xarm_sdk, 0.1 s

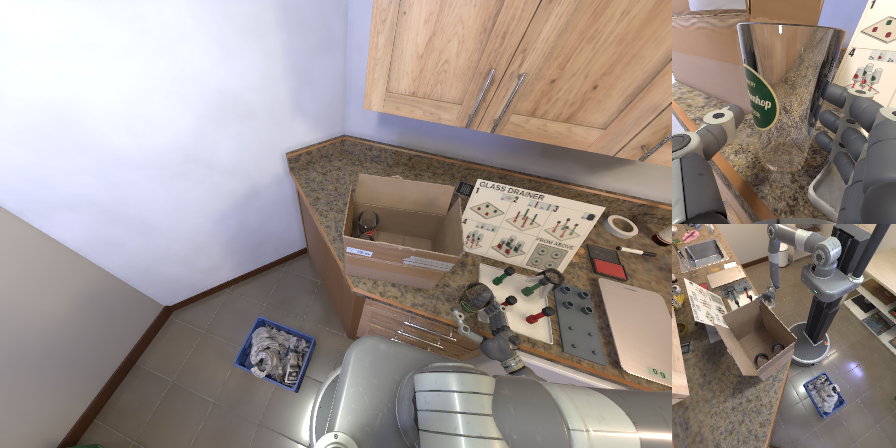R 423 -185 976, 77 64 0, 64 -77 0, 84, tips 0 -57 176, 30 50 178, 0 51 178, -30 51 178. Base. Camera 10 178 1851, 57 17 -81, 29 -96 0
arm.set_servo_cartesian([422.7, -184.7, 975.5, 45.2, -89.7, 174.3])
arm.set_gripper_position(471)
arm.move_thumb(0.0, -57.0, 176.1)
arm.move_index(30.3, 50.2, 178.2)
arm.move_middle(0.0, 50.7, 178.3)
arm.move_ring(-30.3, 50.6, 178.3)
base.move(0.0, 0.0, 0.0)

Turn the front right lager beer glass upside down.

arm.set_servo_cartesian([422.6, -185.1, 975.5, 73.7, -89.9, 145.6])
arm.set_gripper_position(430)
arm.move_thumb(0.0, -53.5, 176.1)
arm.move_index(30.3, 45.1, 178.2)
arm.move_middle(0.0, 45.6, 178.3)
arm.move_ring(-30.3, 45.6, 178.3)
base.move(0.0, 0.1, 0.0)
